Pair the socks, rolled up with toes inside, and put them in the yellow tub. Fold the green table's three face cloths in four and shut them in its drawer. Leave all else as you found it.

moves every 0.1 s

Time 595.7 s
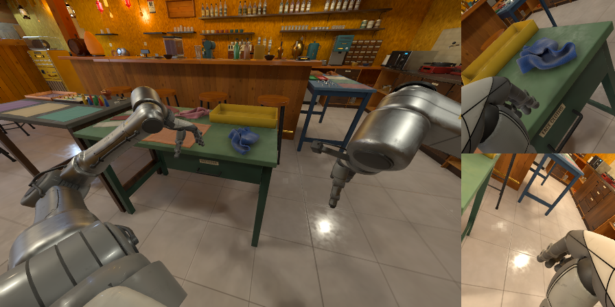C534 R572582328500600500560500580104t509490633i525612635m507613635r489613631e628544259 L458584383500600500440500420104t509510633i525388635m506387635r489387631e380582324 E537534

R500499499 L500499499
R500498499 L500497499
R500494499e500496501 L500493499e500494501
R500488498e500490500 L500488498e500489500
R500482498e500484500 L500483498e500484500
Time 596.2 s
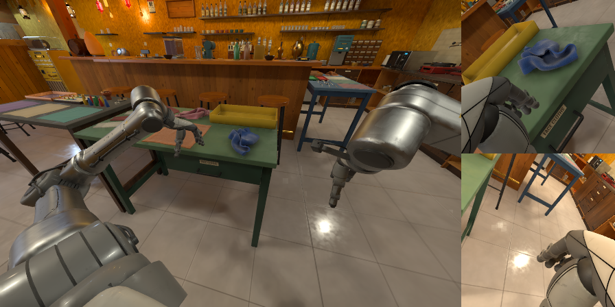C534 R572581328500600500560500580104t509490633i525612635m507613635r489613631e628544259 L458584383500600500440500420104t509510633i525388635m506387635r489387631e380582324 E537534

R500479498e500481500 L500478498e501480501
R500474499e499477501 L500473499e501476502
R500472499e499475501 L500471499e501473502
R500473499e499475501 L500473499e500474502
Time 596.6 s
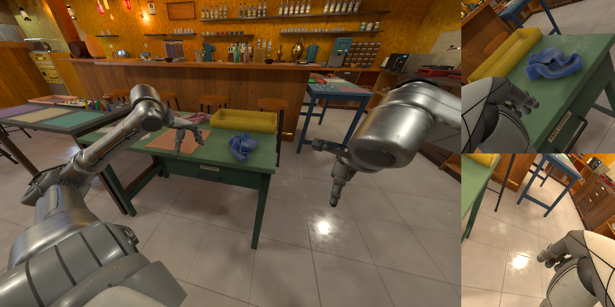C534 R572580328500600500560500580104t509490633i525612635m507613635r489613631e628543259 L458583383500600500440500420104t509510633i525388635m506387635r489387631e380581324 E537534

R500477499e500479500 L501477498e500478501
R501481499e500482500 L501480498e501481500
R501478499e500480500 L500477499e501479501
R500478498e500479500 L500477499e500478501
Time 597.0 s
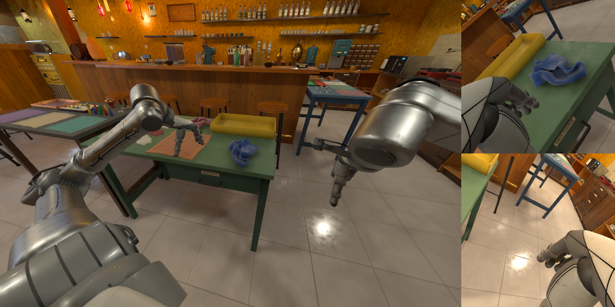C534 R573580328500600500560500580104t509490633i525612635m507613635r489613631e628543259 L458582383500600500440500420104t509510633i525388635m506387635r489387631e380581324 E537534

R500480498e500482501 L500480498e500480500
R500480498e500481501 L500480498e500480500
R500479499e500480501 L500479499e501479500
R500476499e499478501 L500476499e501477501
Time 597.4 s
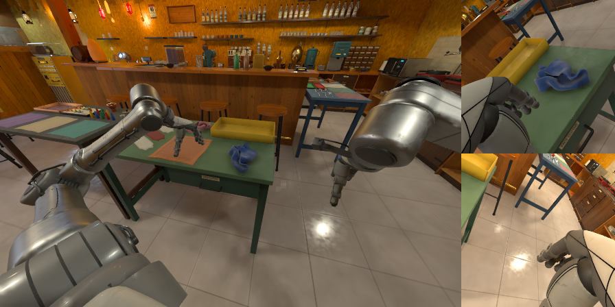C534 R572580328500600500560500580104t509490633i525612635m507613635r489613631e628543259 L458583383500600500440500420104t509510633i525388635m506387635r489387631e380581324 E537534

R500476499e500478501 L500475499e501476501
R500476498e500477500 L500475498e500476501
R500479498e500480500 L500478498e500479500
R500478498e500480501 L500478498e501479501
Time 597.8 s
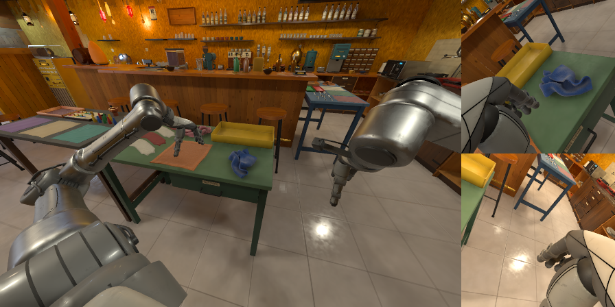C534 R572580328500600500560500580104t509490633i525612635m507613635r489613631e628543259 L458582383500600500440500420104t509510633i525388635m506387635r489387631e380581324 E537534

R500478499e500479501 L500477499e501478501
R500477499e500478501 L501476499e500477501
R500476499e500478500 L501476498e500477501
R500477498e500480500 L500477498e500478501
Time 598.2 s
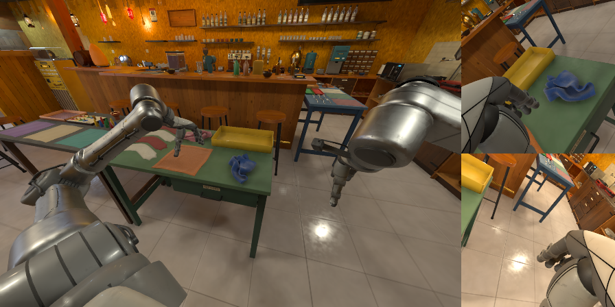C534 R572580328500600500560500580104t509490633i525612635m507613635r489613631e628543259 L458582383500600500440500420104t509510633i525388635m506387635r489387631e380581324 E537534

R501480498e500482500 L500480498e500480500
R501485498e500484500 L500484499e500483499
R500490499e500488501 L500489499e501488499
R500495499
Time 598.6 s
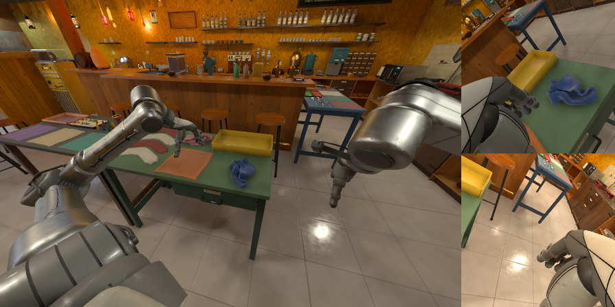C534 R572582328500600500560500580104t509490633i525612635m507613635r489613631e628544259 L458584383500600500440500420104t509510633i525388635m506387635r489387631e380582324 E537534

hold
hold
R500498498
hold
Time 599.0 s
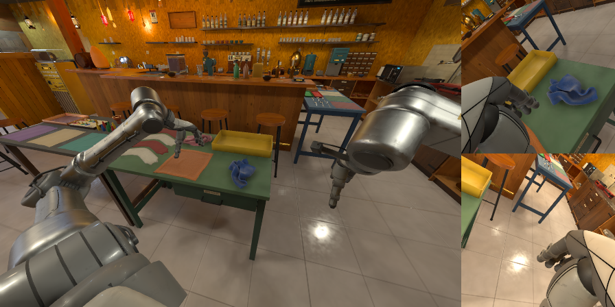C534 R572582328500600500560500580104t509490633i525612635m507613635r489613631e628544259 L458584383500600500440500420104t509510633i525388635m506387635r489387631e380582324 E537534

E502501
E519508
E548521
E581535
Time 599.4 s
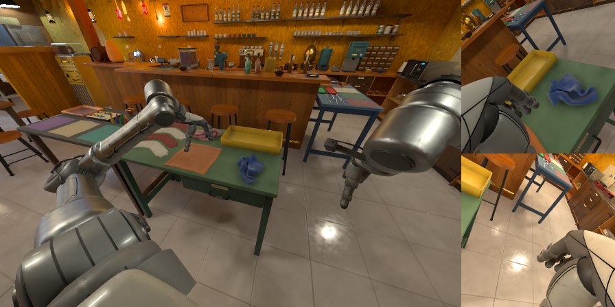C537 R582581320500600500568500574104t509490633i525612635m507613635r489613631e631543246 L474583387500600500432500427104t509510633i525388635m506387635r489387631e390581336 E543536

E603544
E607546
E589538
E557525
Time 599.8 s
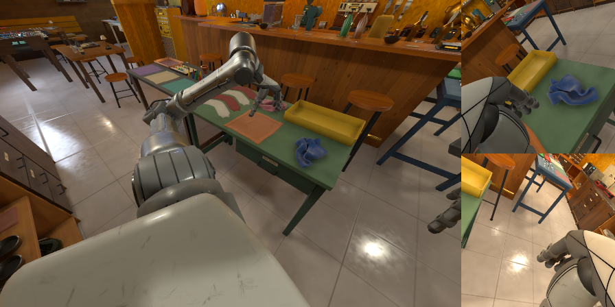C547 R612578281500600500592500540104t509490633i525612635m507613635r489613631e626540193 L539580385500600500408500460104t509510633i525388635m506387635r489387631e443578372 E566546

hold
hold
hold
hold
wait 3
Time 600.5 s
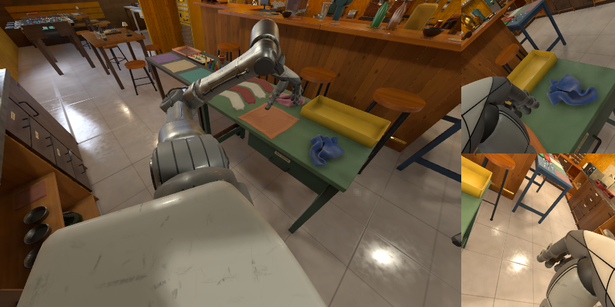C549 R615577274500600500594500534104t509490633i525612635m507613635r489613631e624539186 L549579383500600500406500466104t509510633i525388635m506387635r489387631e451577376 E570548

B501503501
B501507502
L499499499 B502512503
B503516504
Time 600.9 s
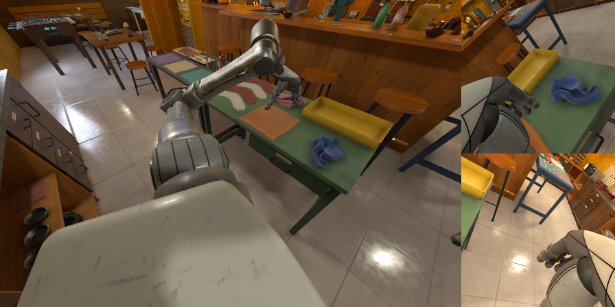C549 R615577275500600500594500534104t509490633i525612635m507613635r489613631e624539185 L549579383500600500406500466104t509510633i525388635m506387635r489387631e452577375 E570548

B505521505
B506525506
B506530507
B507534509
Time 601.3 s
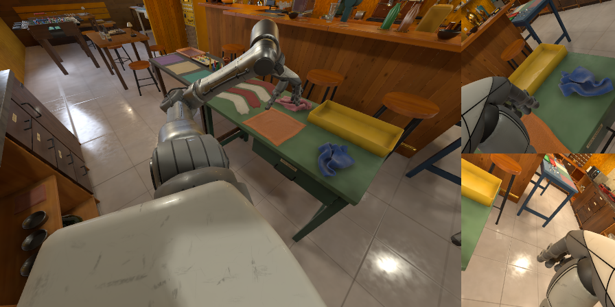C549 R615577275500600500594500534104t509490633i525612635m507613635r489613631e623539184 L549579383500600500406500466104t509510633i525388635m506387635r489387631e452577374 E570548

B508539510
B509542511
B509546511
B510550512
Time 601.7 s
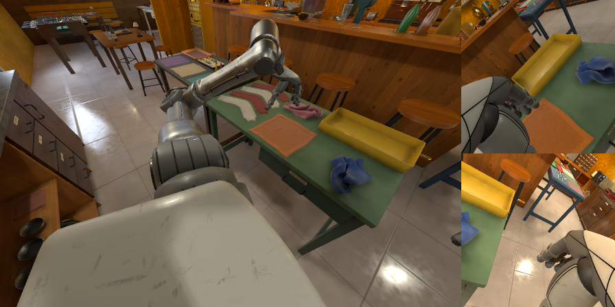C549 R615577275500600500594500534104t509490633i525612635m507613635r489613631e624539183 L549579383500600500406500466104t509510633i525388635m506387635r489387631e452577373 E570548

B511553513
B511556515
B512560515
B512562516
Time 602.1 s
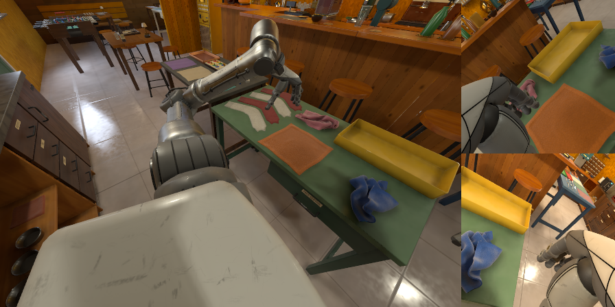C549 R615577275500600500594500534104t509490633i525612635m507613635r489613631e624539182 L549579383500600500406500466104t509510633i525388635m506387635r489387631e452577373 E570548

B513564516
B513566517
B514569517
B514570517
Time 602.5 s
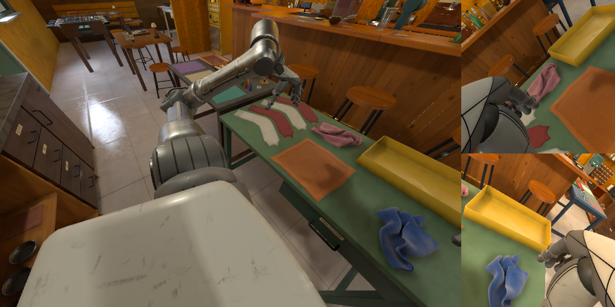C549 R615577275500600500594500534104t509490633i525612635m507613635r489613631e624539182 L549579383500600500406500466104t509510633i525388635m506387635r489387631e453577372 E570548

B514571518
B514571518
B514571518
B514572518
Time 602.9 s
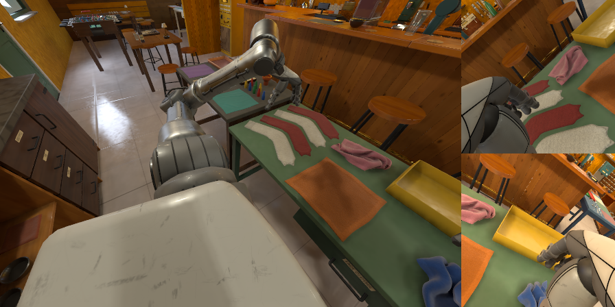C549 R615577274500600500594500534104t509490633i525612635m507613635r489613631e624539181 L549579383500600500406500466104t509510633i525388635m506387635r489387631e453577372 E570548

B514572519
B514572518
B514572518
B514571518
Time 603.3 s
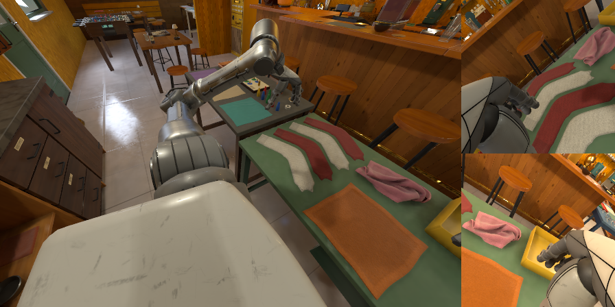C549 R615577274500600500594500534104t509490633i525612635m507613635r489613631e624539181 L549579383500600500406500466104t509510633i525388635m506387635r489387631e453577372 E570548

B514569517
B514567516
B513565517
B512564517
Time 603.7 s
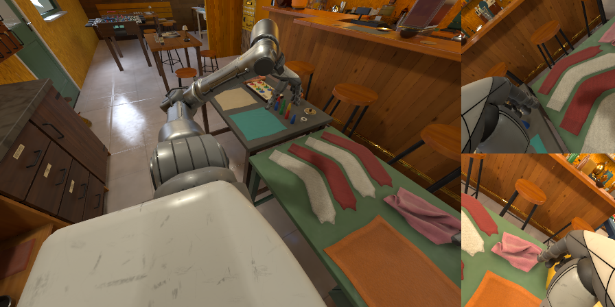C549 R615577275500600500594500534104t509490633i525612635m507613635r489613631e624539182 L549579383500600500406500466104t509510633i525388635m506387635r489387631e453577373 E570548

B512561515
B512558514
B511554514
B510551513
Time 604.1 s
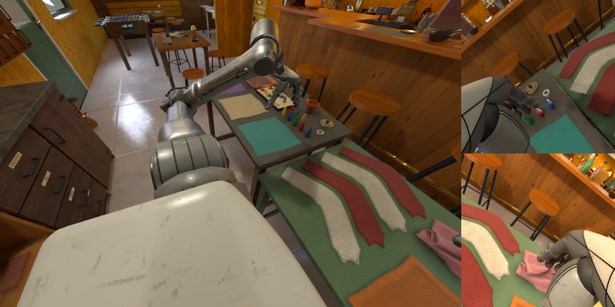C549 R615577274500600500594500534104t509490633i525612635m507613635r489613631e624539182 L549579382500600500406500466104t509510633i525388635m506387635r489387631e452577373 E570548

B510547512
B509545511
B508541510
B507536509
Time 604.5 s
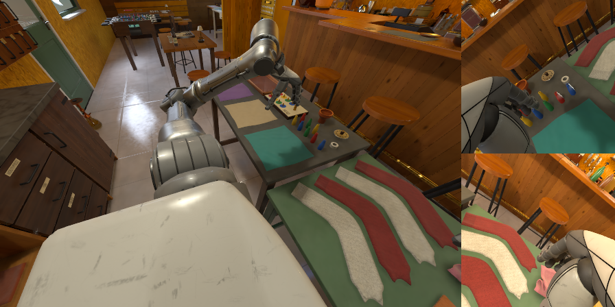C549 R615577274500600499594500534104t509490633i525612635m507613635r489613631e624539183 L549579382500600499406500466104t509510633i525388635m506387635r489387631e452577373 E570548

B507532508
B506528507
B505523506
B504518505
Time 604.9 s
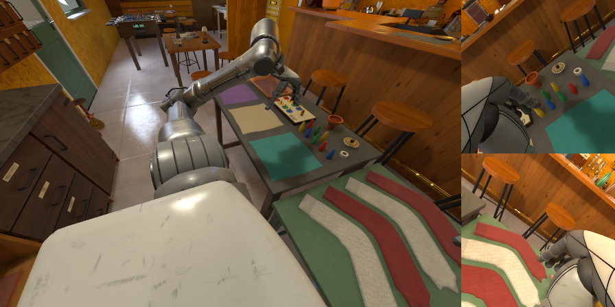C549 R615577274500600500594500534104t509490633i525612635m507613635r489613631e624539184 L549579382500600499406500466104t509510633i525388635m506387635r489387631e452577374 E570548

B503514504
B502510502
hold
hold
